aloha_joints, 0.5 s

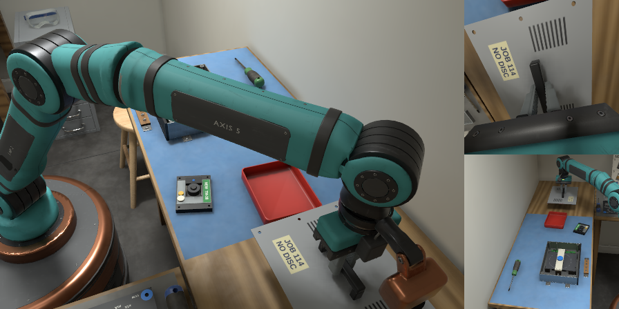R joints 59 32 59 0 88 40, 531 -776 103, 0 0 -100, 99 -16 0, 16. Camera 195 -957 633, 40 62 -67, 85 -52 3
[1.028, 0.557, 1.037, 0.007, 1.543, 0.704, 0.14]

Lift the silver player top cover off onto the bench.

[1.046, 0.576, 1.130, 0.035, 1.404, 0.681, 0.08]
